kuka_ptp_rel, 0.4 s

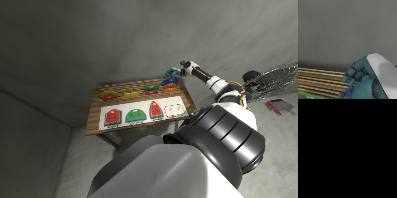R joints -2 64 75 106 -39 11, 460 -539 155, 32 66 -68, 87 -49 -7, 18, tips 15 30 124, 21 63 125, 4 64 126, -12 64 122, -27 66 110. Torso joints 427. Base. Head -37 55. Camera 50 -50 727, 46 -34 -82, -60 -80 0

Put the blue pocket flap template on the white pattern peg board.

PTP_REL {A1 4.76, A2 -4.31, A3 -11.12, A4 4.89, A5 0.72, A6 -16.10}
GRIP(18.3)
